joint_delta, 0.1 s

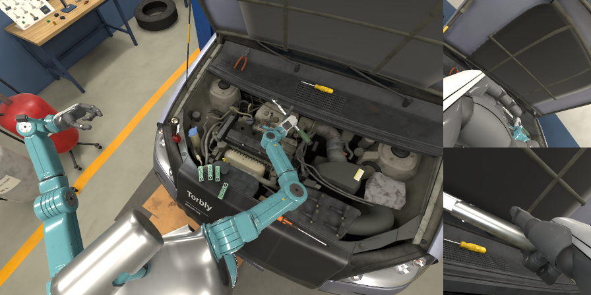R joints 13 71 -13 79 -10 -66 111, 448 -771 1089, 39 -59 -71, -2 -77 63, 0, tips 65 96 79, 22 41 59, 5 43 52. L joints 97 1 -2 23 97 -99 27, 533 38 1459, -73 -68 -1, -68 73 0, 25, tips 15 -19 124, 15 -74 125, 6 -43 74. Torso joints 397. Base. Camera -33 -241 2006, 46 -13 -88, -38 -92 -7

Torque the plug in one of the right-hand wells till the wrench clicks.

R523462484440460536509500t498500500i500502497m500504500 L494501501513501499507501t500501500i500501500m500500499 B500500500
